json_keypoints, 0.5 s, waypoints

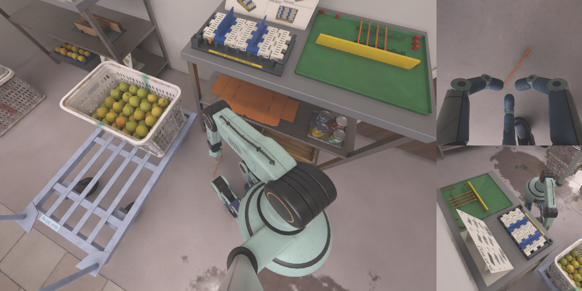R 383 -2 150, 0 0 -100, -82 -57 0, 23, tips 0 -19 132, 17 10 133, -17 10 132. Base. Head -34 68. Camera 71 178 1237, 32 -21 -92, -55 -83 0
{"arm": {"points": [383.9, -2.0, 269.6, 401.0, 10.1, 149.6, 365.9, -14.1, 149.7], "thumb": [0.0, -19.3, 132.5], "index": [16.6, 9.7, 132.6], "middle": [-16.8, 9.8, 132.0]}, "base": [0.0, 0.0, 0.000], "head": [-0.588, 1.181]}

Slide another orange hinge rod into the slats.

{"arm": {"points": [357.2, -6.3, 213.7, 374.6, 5.6, 93.6, 338.6, -18.9, 93.9], "thumb": [0.0, -19.9, 132.4], "index": [16.9, 9.8, 132.5], "middle": [-17.0, 10.0, 132.2]}, "base": [-0.1, -0.2, 0.000], "head": [-0.586, 1.180]}
